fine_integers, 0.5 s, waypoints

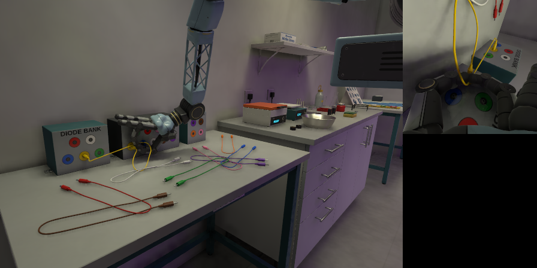R 851 172 56, 41 75 -52, 5 55 84, 0, tips 0 -13 158, 30 127 155, 0 5 158, -30 126 155. Camera 67 702 330, 62 -74 -24, -76 -65 2
85143,17190,5617,3459,24452,13081,0,0,-1259,15762,3034,12673,15504,0,489,15779,-3034,12637,15537

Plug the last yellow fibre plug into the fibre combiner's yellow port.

84280,17342,5623,3462,24459,13084,2081,0,-2171,15771,3034,12473,15704,0,2166,16087,-3034,12570,15553
